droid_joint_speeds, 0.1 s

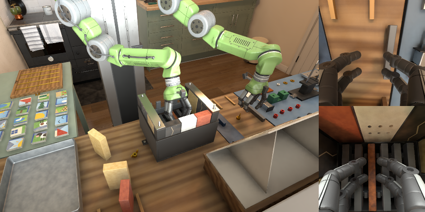R joints -46 3 20 72 132 91 -69, 489 103 85, 47 0 -88, -1 -100 0, 19, tips 19 -17 146, 18 17 147, -18 15 146, -18 -16 146. L joints 32 20 31 31 150 100 26, 517 466 60, 0 -1 -100, 2 100 -1, 40, tips 18 28 146, 18 -28 146, -18 -28 146, -18 28 147. Torso joints 835. Base. Camera 979 -189 631, -71 29 -64, 39 92 -1

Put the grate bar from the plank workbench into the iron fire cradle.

[0.00, 0.04, 0.00, -0.04, 0.00, 0.02, -0.02, 0.85, 0.000, 0.000, 0.000, 0.000, 0.000, 0.000, 0.000, 0.000, 0.000, 0.000, 0.000, 0.000, 0.21, 0.81, -0.70, -0.54, 0.23, -0.56, 0.01, 0.68, 0.000, 0.000, 0.000, 0.000, 0.000, 0.000, 0.000, 0.000, 0.000, 0.000, 0.000, 0.000, -0.001, 0.000, 0.000, 0.00]
